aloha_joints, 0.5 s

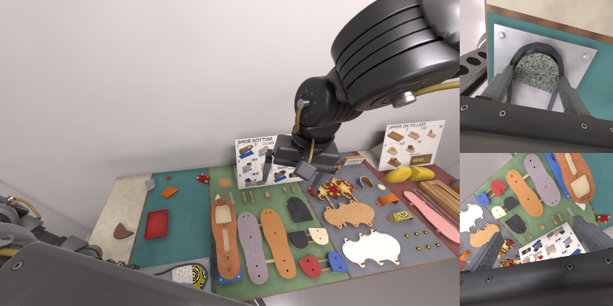R joints 140 11 -115 126 -49 32 -154, 378 -80 1286, 0 0 -100, 0 100 0, 110. L joints 34 69 -121 125 -11 -48 40, 98 367 826, -5 -6 -100, 94 35 -7, 71. Torso joints 904. Base. Camera 130 18 1603, 69 15 -71, 22 -98 0
[0.589, 1.200, -2.103, 2.184, -0.188, -0.841, 0.690, 0.64, 2.450, 0.189, -2.004, 2.193, -0.859, 0.565, -2.692, 1.00, 0.904, 0.000, 0.000, 0.000]

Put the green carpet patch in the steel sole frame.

[0.513, 1.183, -2.102, 2.188, -0.022, -0.951, 0.564, 0.55, 2.450, 0.189, -2.004, 2.192, -0.859, 0.565, -2.693, 1.00, 0.904, 0.000, 0.000, 0.000]
